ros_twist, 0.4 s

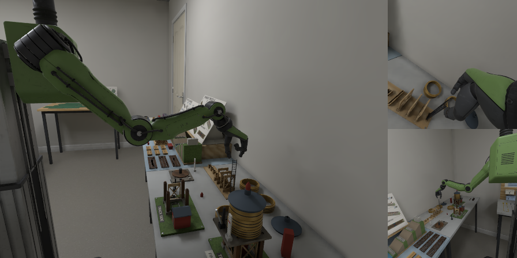R 699 -197 198, 3 0 -100, 99 -10 3, 21, tips 15 22 124, 15 72 125, 6 43 74, -10 40 66. Base. Camera 228 -898 524, 36 90 -26, 93 -36 3

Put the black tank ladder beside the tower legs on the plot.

twist: {linear: {x: -0.003, y: 0.001, z: -0.047}, angular: {x: 0.05, y: 0.00, z: -0.05}}
gripper: {position: 0.021}
thumb: {thumb_x: 0.000, thumb_y: 0.000, thumb_z: 0.000}
index: {index_x: 0.000, index_y: 0.000, index_z: 0.000}
middle: {middle_x: 0.000, middle_y: 0.000, middle_z: 0.000}
ring: {ring_x: 0.000, ring_y: 0.000, ring_z: 0.000}
cmd_vel: {linear: {x: 0.000, y: 0.000}, angular: {z: 0.000}}
